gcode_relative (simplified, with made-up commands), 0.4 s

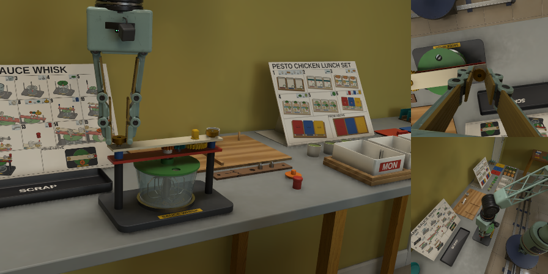R 362 -595 1048, 0 0 -100, 96 -28 0, 27. Base. Camera 651 259 1303, -48 -83 -28, -87 48 6

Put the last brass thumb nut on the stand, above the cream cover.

G91 G1 X0.4 Y0.0 Z-0.1 A0.0 B0.0 C-34.3 S0.0
